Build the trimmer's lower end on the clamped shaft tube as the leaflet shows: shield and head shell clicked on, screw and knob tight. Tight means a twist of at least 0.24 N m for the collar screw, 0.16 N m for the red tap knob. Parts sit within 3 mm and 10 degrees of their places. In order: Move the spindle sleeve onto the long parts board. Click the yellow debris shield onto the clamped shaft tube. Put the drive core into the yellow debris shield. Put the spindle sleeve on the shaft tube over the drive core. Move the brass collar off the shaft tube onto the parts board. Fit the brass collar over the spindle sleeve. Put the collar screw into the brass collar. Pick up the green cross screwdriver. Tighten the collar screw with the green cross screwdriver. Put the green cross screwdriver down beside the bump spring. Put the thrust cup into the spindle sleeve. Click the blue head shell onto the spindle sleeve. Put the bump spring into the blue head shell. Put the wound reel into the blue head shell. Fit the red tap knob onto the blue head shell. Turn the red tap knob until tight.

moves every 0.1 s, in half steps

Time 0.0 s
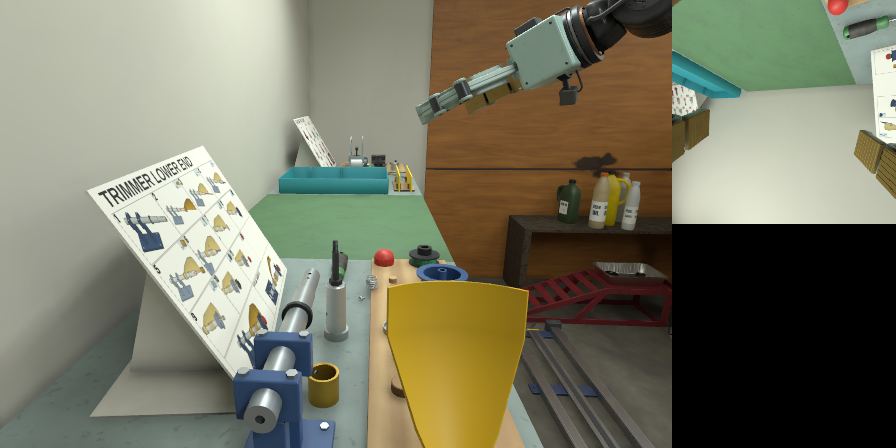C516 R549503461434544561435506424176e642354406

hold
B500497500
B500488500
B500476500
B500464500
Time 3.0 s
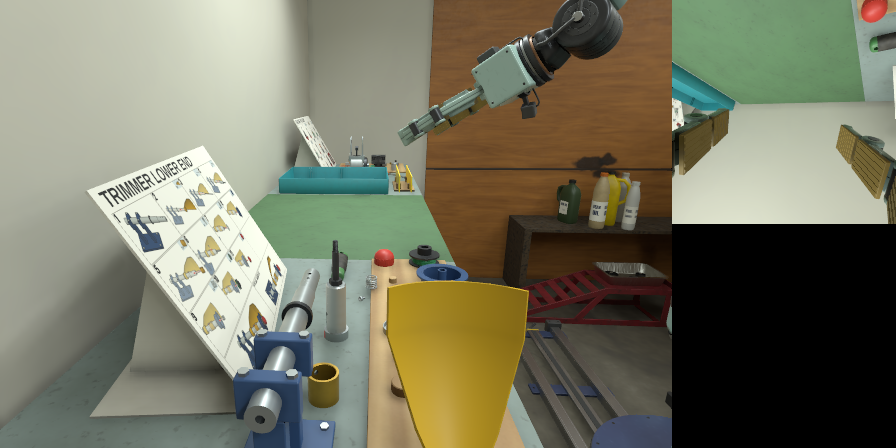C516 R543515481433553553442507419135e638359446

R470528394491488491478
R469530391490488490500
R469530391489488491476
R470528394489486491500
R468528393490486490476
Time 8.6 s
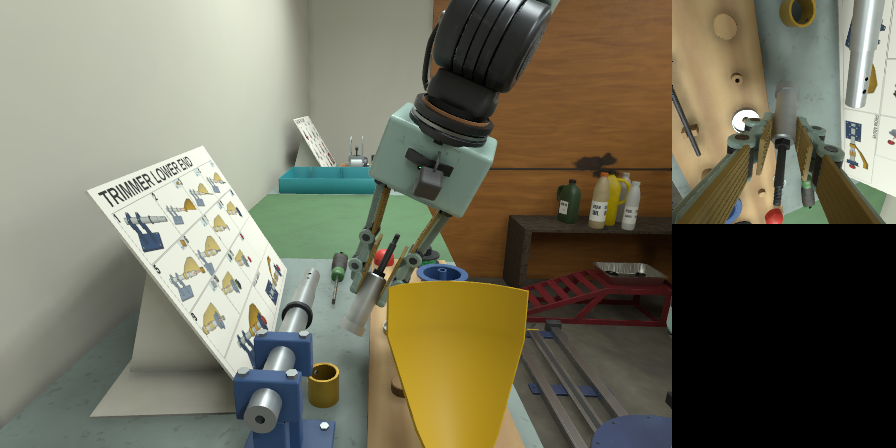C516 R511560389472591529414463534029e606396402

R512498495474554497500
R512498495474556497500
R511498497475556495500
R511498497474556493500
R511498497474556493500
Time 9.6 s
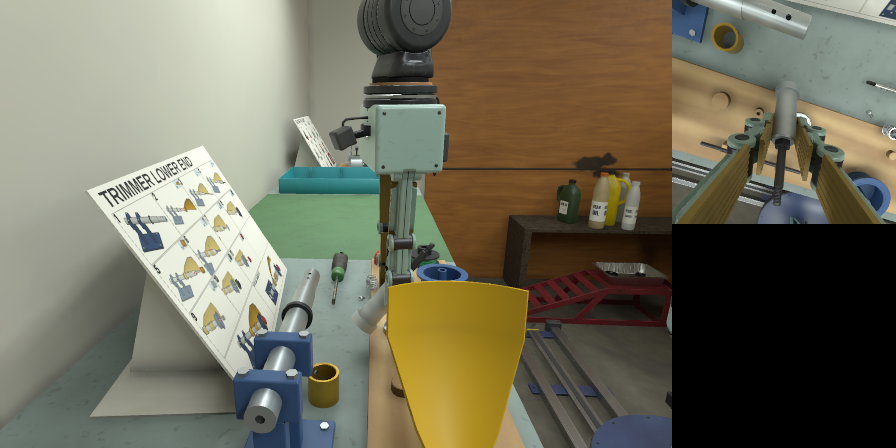C516 R518559386501600498495502600029e599396417

R513498498477554485500
R513496498478554483500
R513498498477554480500
R514500496478554478500
R513500498478554478500
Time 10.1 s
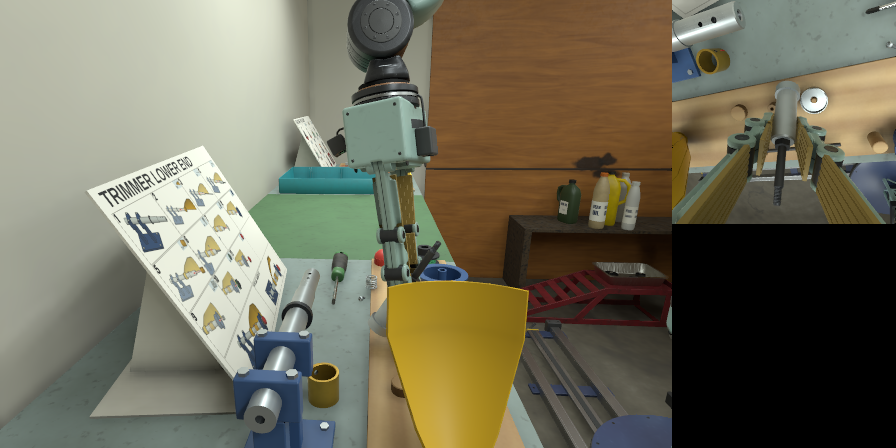C516 R521558384511596475548517586029e595397428

R515500497479552477500
R515500497478552474500
R515500497479552472500
R517502498479550472500
R518504496480550470500
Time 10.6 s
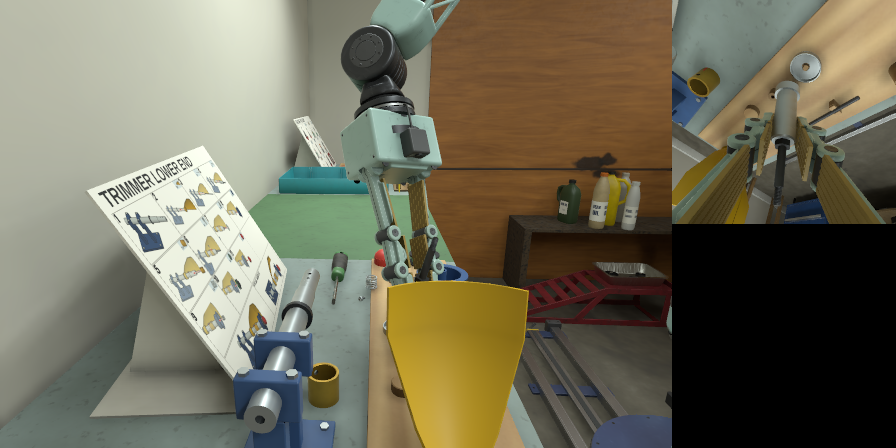C516 R525559383514586451587513548029e592399438

R516508495482544471500
R513512498484536475500
R511518501491524483500
R506518501496514491500
R503512499
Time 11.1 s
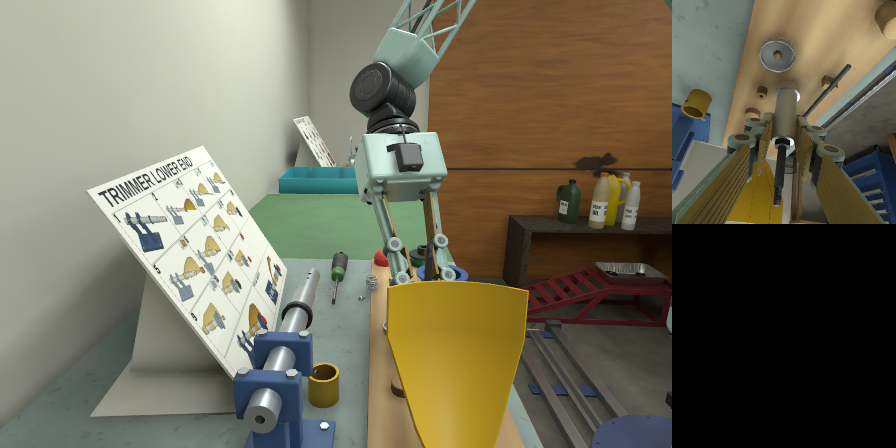C516 R528562382512577437598499518029e588403444

hold
R501500503
hold
R502500501498500499513
hold
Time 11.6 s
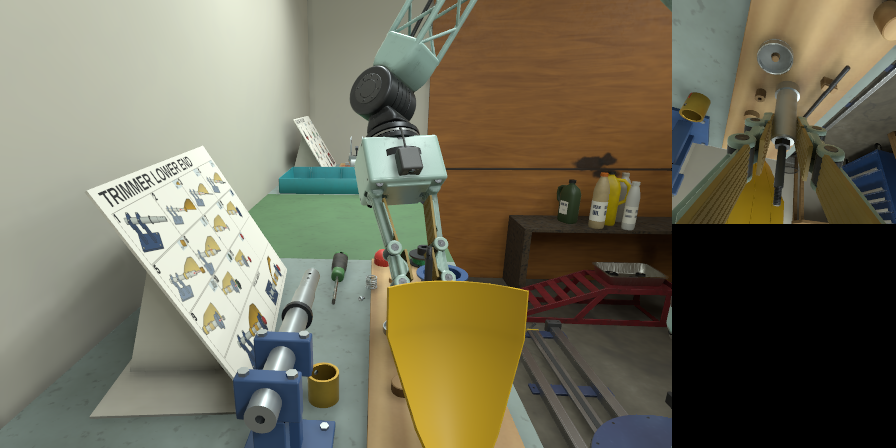C516 R528563382513577437598499518029e587403444

hold
hold
R499500502
hold
R500500500
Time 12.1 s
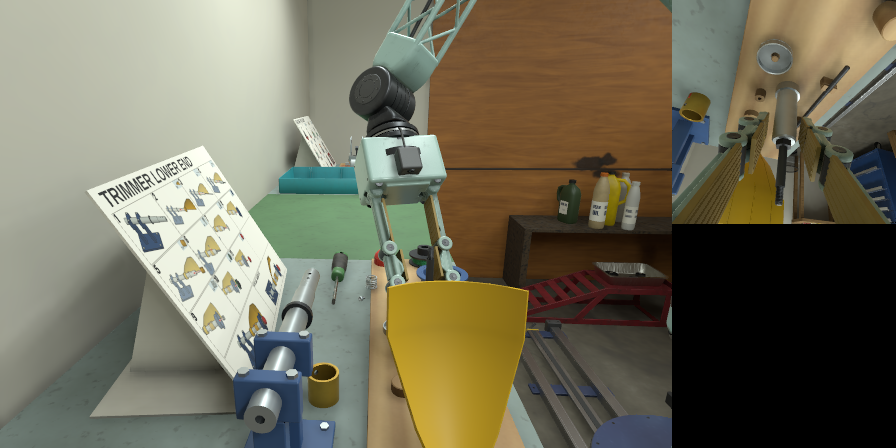C516 R528563382513576437598498518042e587403444

hold
hold
R500474500501496503500
R501444498500492504500
R506412497500480512500
R508396493500470516500
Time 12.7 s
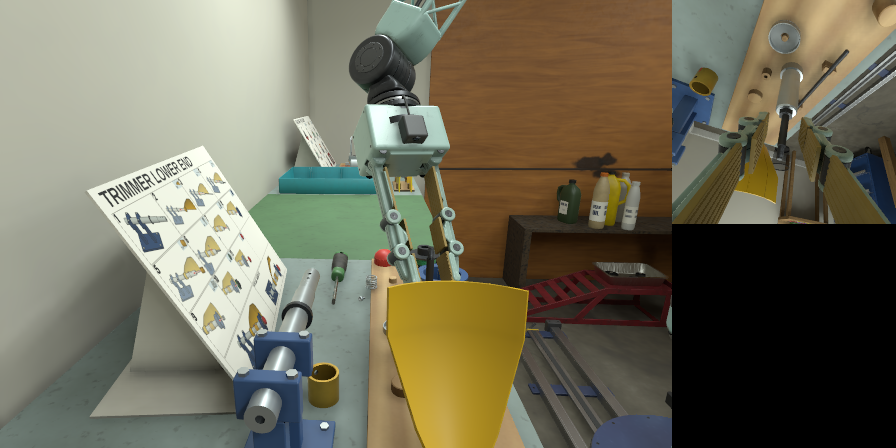C516 R528552382514577438597503525042e593396444

R518386489500460521500
R523386483498454524500
R534392476497448526500
R543400472499446527504
R549412466499446527500
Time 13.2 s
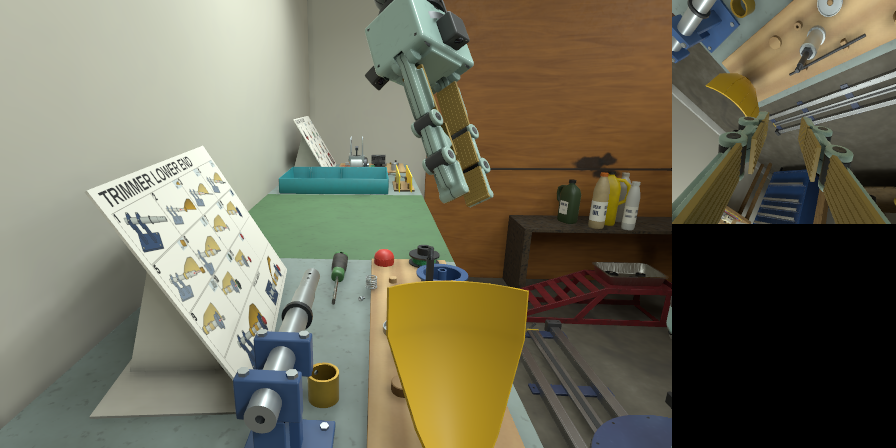C516 R536521377519581445574525563042e610379440

R554424461499444527506
R560436458499444527500
R565446454497446526503
R565454449497446526500
R561466445499446527503
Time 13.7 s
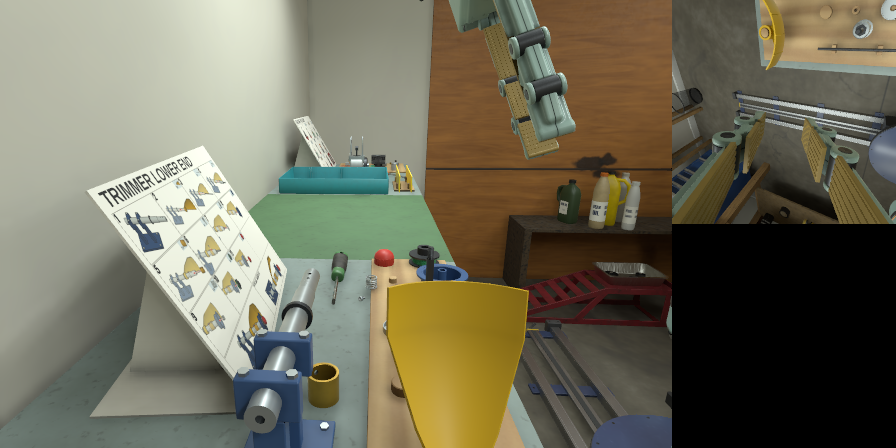C516 R554503364522587456518541590054e628366433

R548480435499446527500
R525496427499446527500
R490522428498446529500
R466542438496448528505
R445556451496448528500
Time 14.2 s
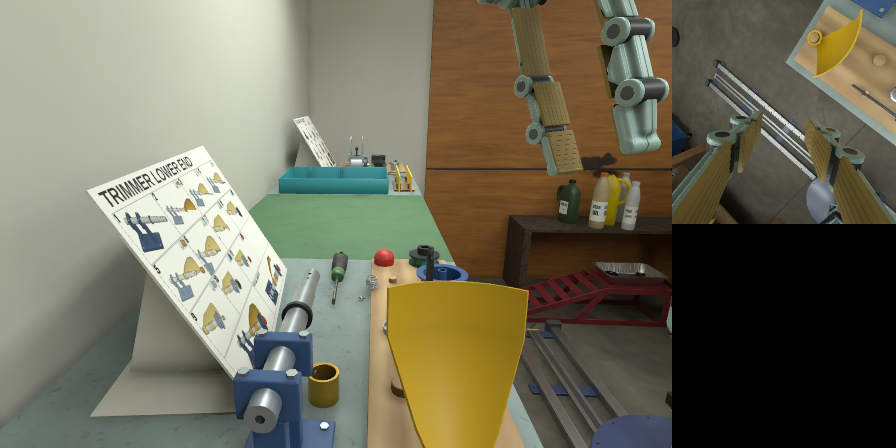C516 R554508346518592466460538583059e632367420

R435560461496448528500
R434562466495450529500
R432568466496450532505
R433574465495450534500
R434584463495450534500
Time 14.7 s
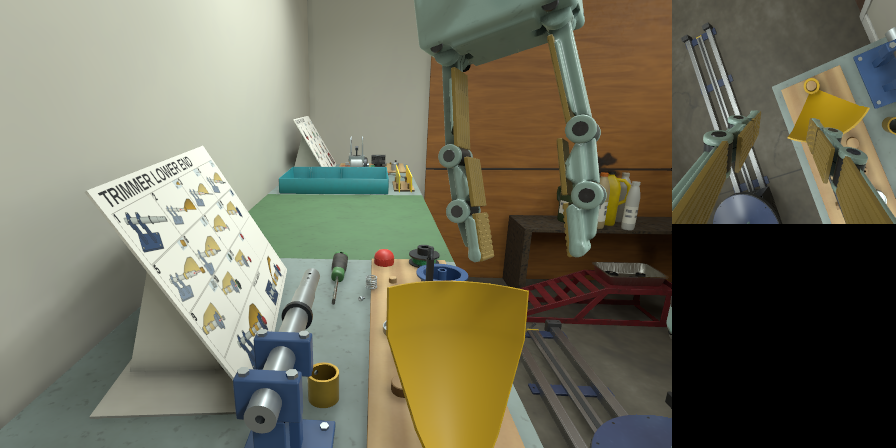C516 R538524336510595470419526553064e618382408

R440592464496452532500
R446598461497456530500
R459602463496462528500
R471600465495468525503
R482582474496480519503
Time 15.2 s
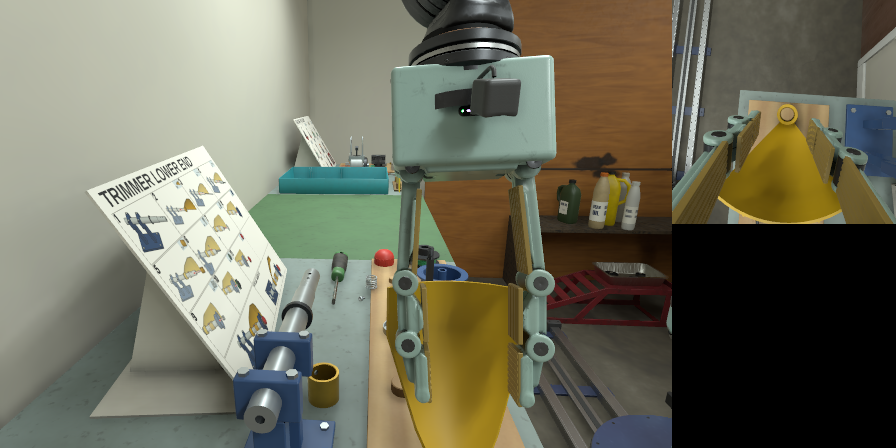C516 R525553325500595470401504512067e607398397

R490558481498490512503
R497530494
R498510499500500504500
hold
hold
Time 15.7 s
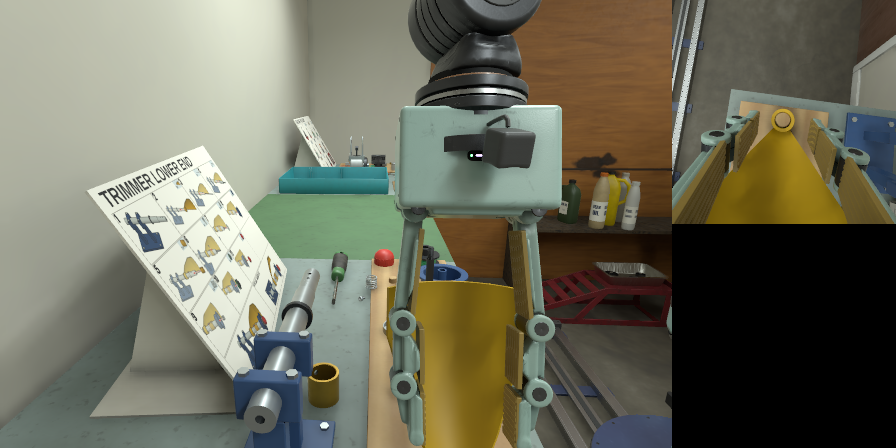C516 R524558323497595469400500508067e605402394

hold
hold
hold
R499518493498500499500
R499536486498498499500
R499550481
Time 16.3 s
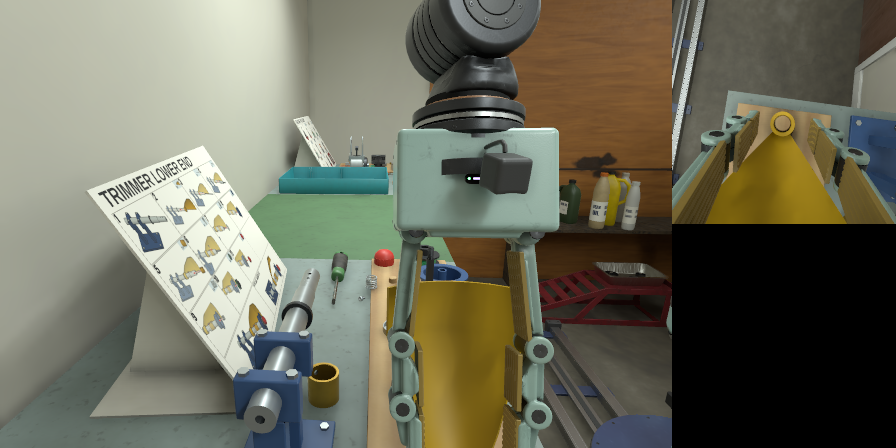C516 R524564321498595469400500508067e603405393

R500548479499498502491
R498542483
R500538488499500502484
R500524491
R500512496
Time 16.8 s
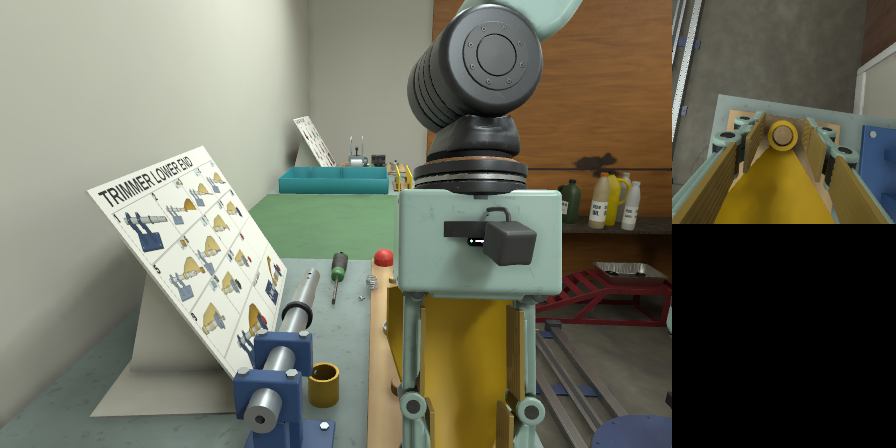C516 R524574317497595469400500507051e600412389

R501504498
hold
R500500500
R500500500500500500475
R500502500
hold
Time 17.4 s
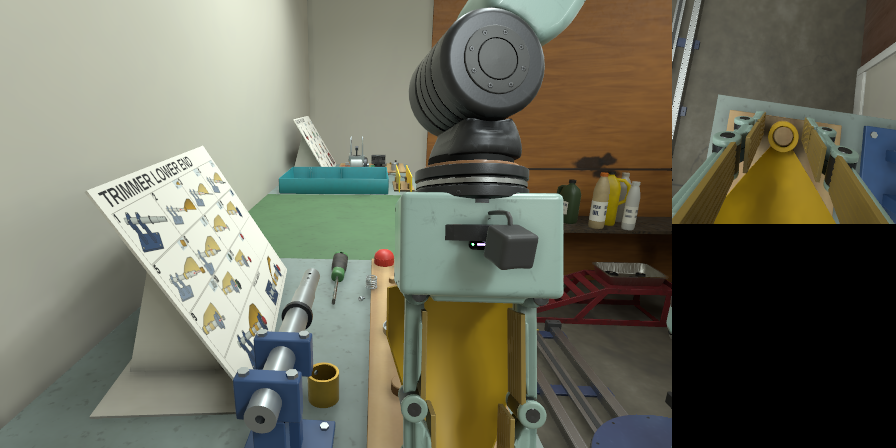C516 R524574317497595468400500507049e600413388

hold
hold
hold
hold
hold
R500480500
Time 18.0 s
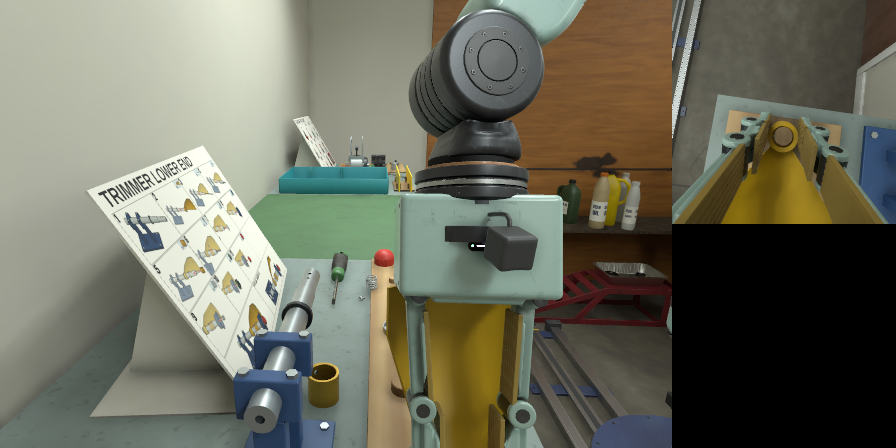C516 R524574317497595468400500507037e600413388

R500458500500502500500
R501440503497508496500
R502438505496518491500
R505432516494534483500
R506426526493546475500
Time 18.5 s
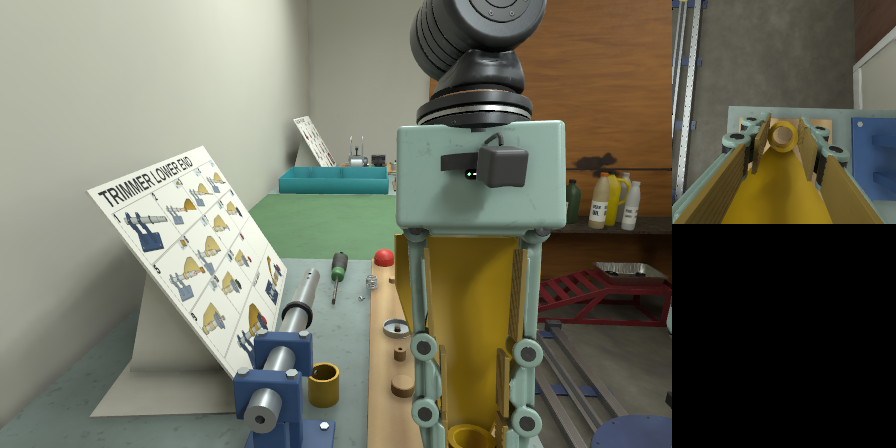C516 R525559319498594466403506523037e604403393

R509432537492550470500
R511444541491550467500
R511456543492550466500
R510460544495550465500
R511468545496550461500
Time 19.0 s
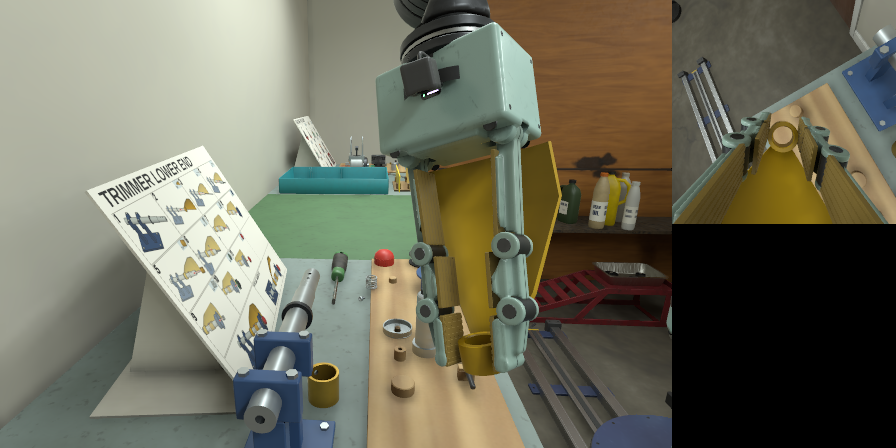C516 R527545328504591459427531560037e606394406

R512472544496550461500
R512472544496548461500
R512474544496548461500
R510480544497548460500
R508482543497546460500
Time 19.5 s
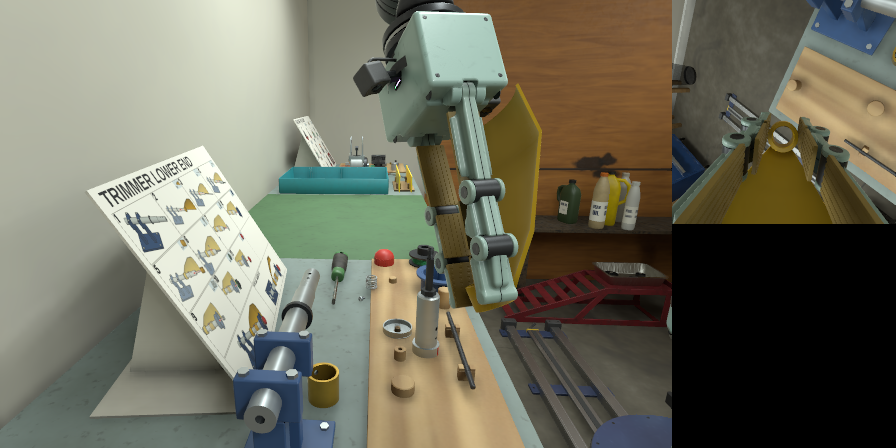C516 R531536342514585450484552584037e605390417

R505484544497544460500
R503486543496544459500
R499490543497544457500
R498490545497544457500
R496494544499544456500
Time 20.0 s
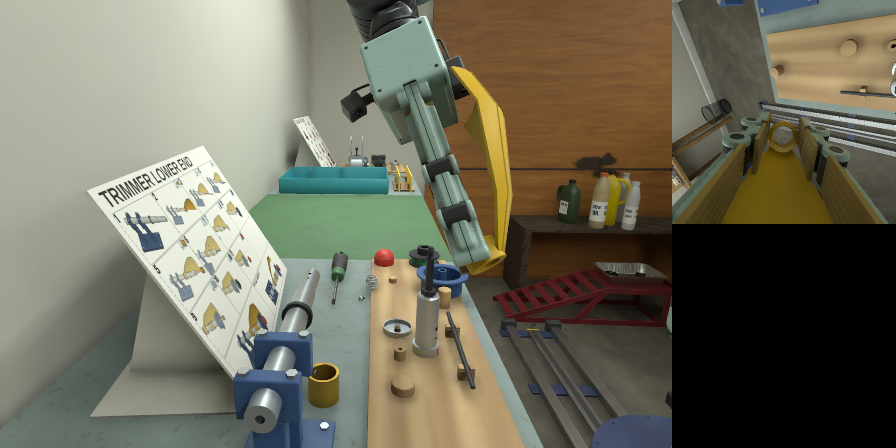C516 R531533352521578441536550579037e600392428

R494496543499542456500
R489500540498540455500
R486500541496540454500
R485504542496540454500
R484506541496540454500
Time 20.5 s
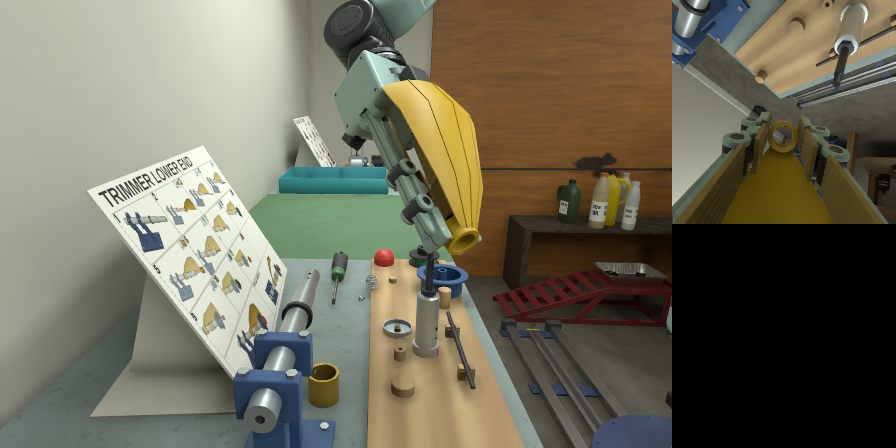C516 R529532364526567430581525554037e592398440

R483508539496538454500
R480508539497536452500
R478510538496534450500
R477512537494534449500
R475516536493534450500
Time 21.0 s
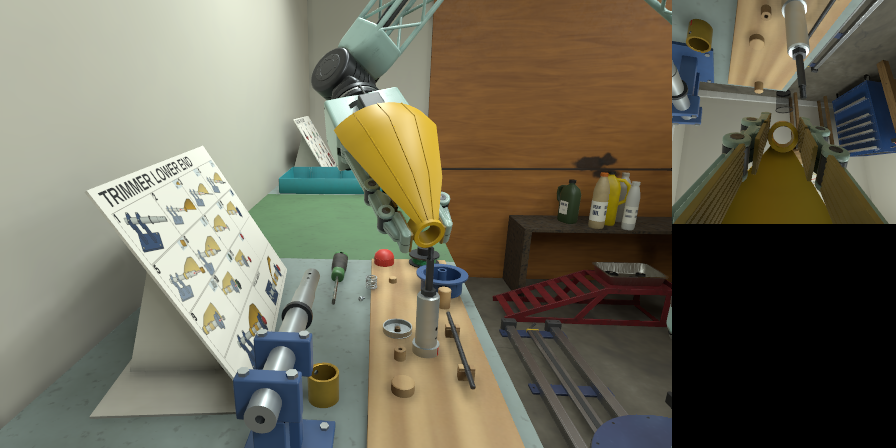C516 R523535375527552419596483521037e583408451

R474516538492532449500
R472518537493532448500
R472520537493530448500
R470520538491528447500
R467522539489526446500
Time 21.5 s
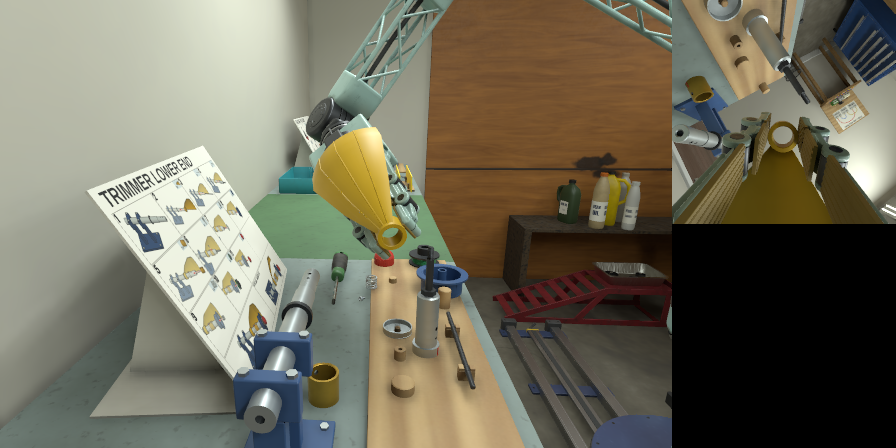C516 R516539385523535409578437496037e573423463

R464526539489524446500
R461528540487524445500
R457530545487524445500
R450534543485522446500
R437542535484518447500
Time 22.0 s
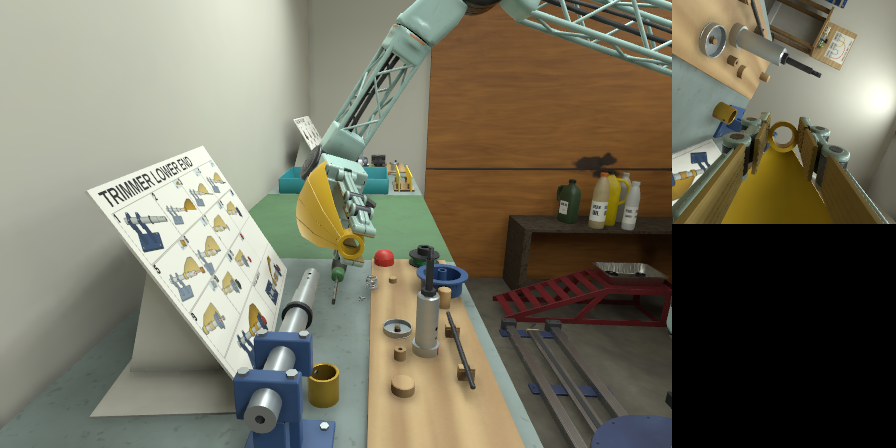C516 R504547397516515402532406491037e564445474

R429546520484512454500
R449534489488506468500
R473516462492504482500
R492504466495504493500
R498500487
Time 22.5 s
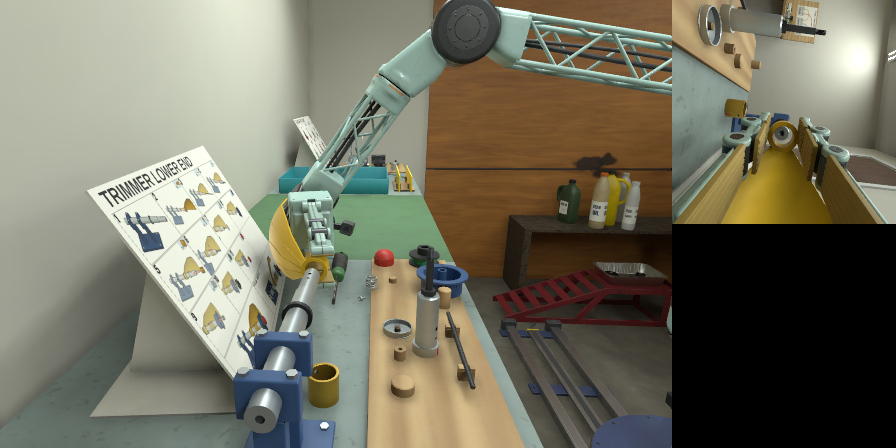C516 R492555396514499401499400500037e558467473

hold
hold
hold
hold
hold
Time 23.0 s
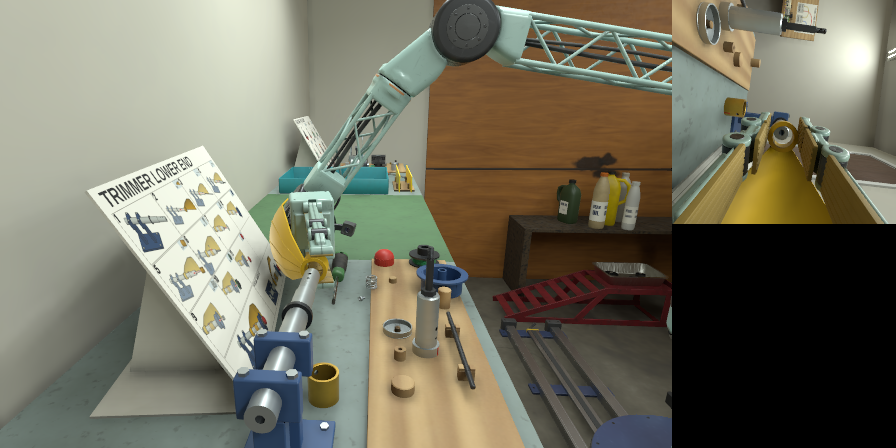C516 R492555396513499401500400500037e558467473

R499500497
hold
hold
hold
R500500488
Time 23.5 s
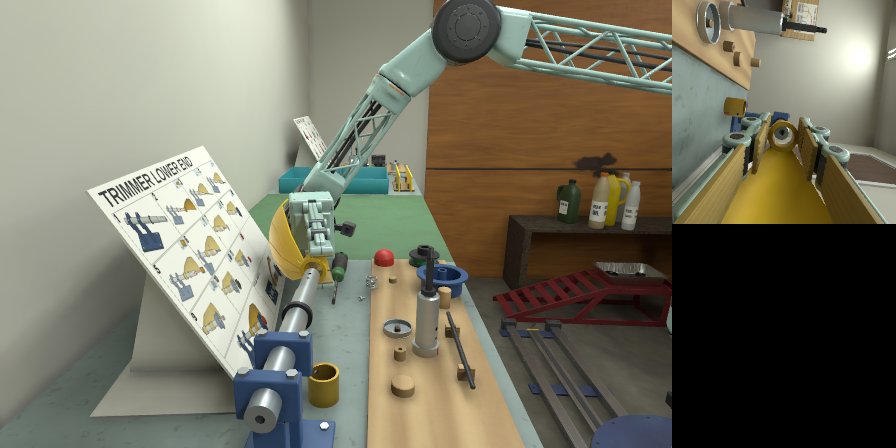C516 R491555395513499401500400501037e558467473

R499500477502498501500
R498502471
R499500474
R497500469
R497500460
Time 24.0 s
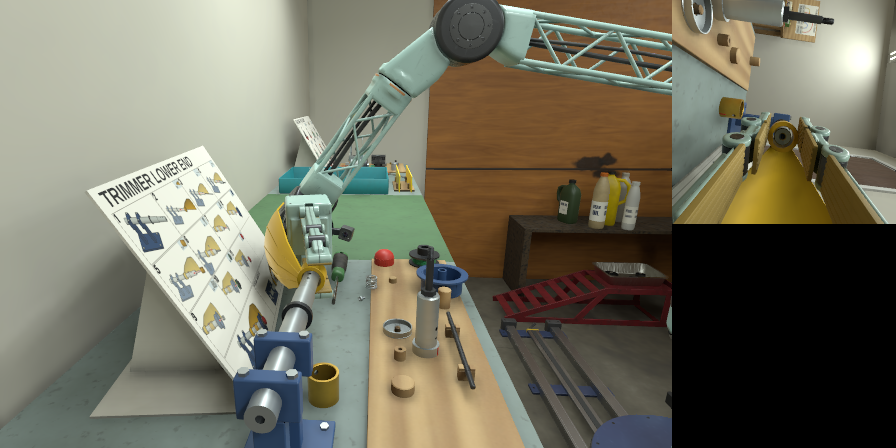C516 R491555388514500401500400500037e558467468

R495500451
R495500451
R496500461500502500500
R498500471
R498500476
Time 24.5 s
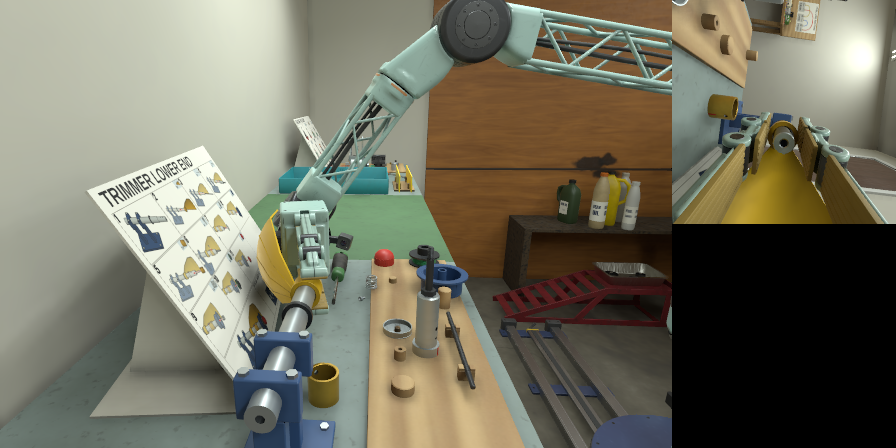C516 R490555376514500401500400500037e557468460

R499500474
R497500464
R497500457
R497500460
R498500471
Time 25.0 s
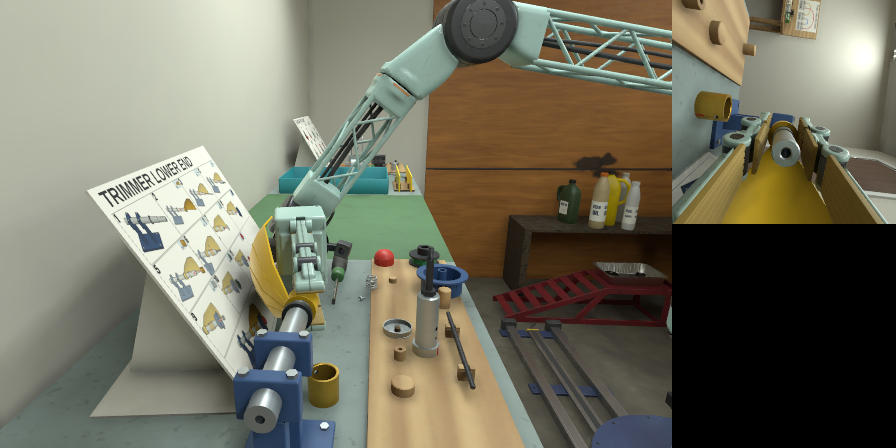C516 R489555367514500401500400500037e557468454

R498500478
R498498483
R499498486
R498498478
R499500474
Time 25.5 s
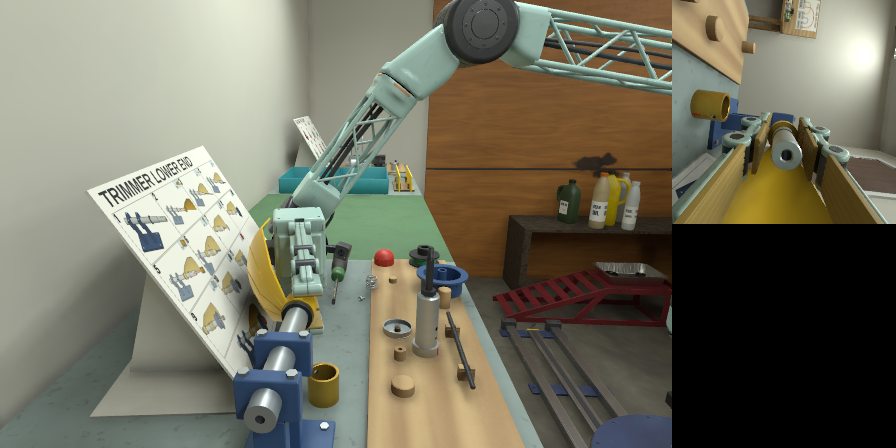C516 R489555365514500401500400500037e557469452

R498500471
R496500470
hold
hold
R499500490
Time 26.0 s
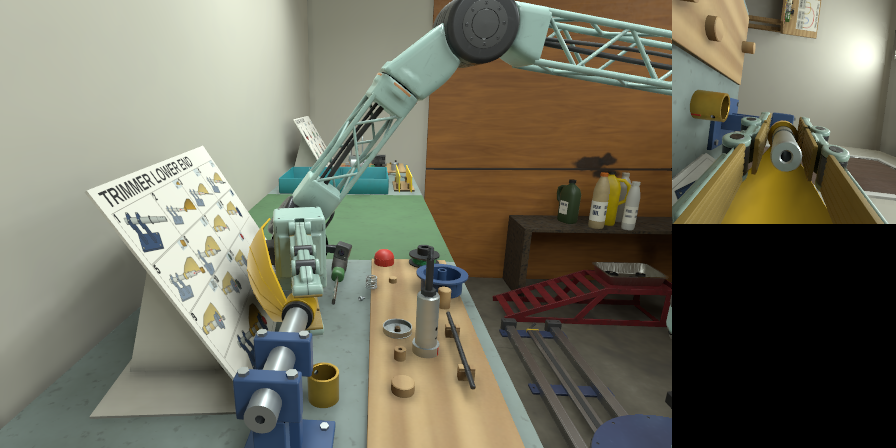C516 R489555364514500401500400500037e557469452

R500500504
R502500505
R503500502
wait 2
R503500499500500500513
R502500497
hold
